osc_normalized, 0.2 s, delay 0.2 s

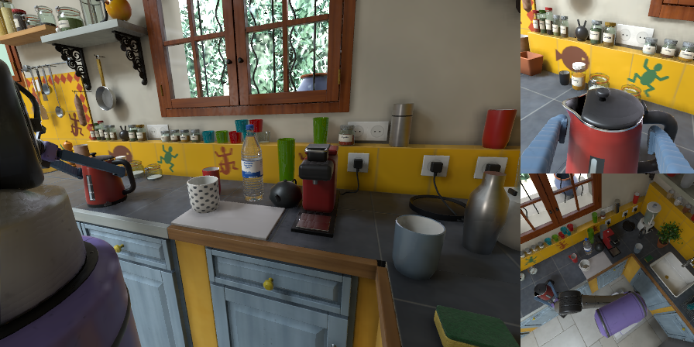R 611 651 138, 81 32 -50, 36 -93 -1, 154. Camera -69 -372 404, 89 35 -29, 36 -93 -5

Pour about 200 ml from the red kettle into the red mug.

[0.001, -0.001, 0.001, -0.006, -0.001, 0.003, -0.63]
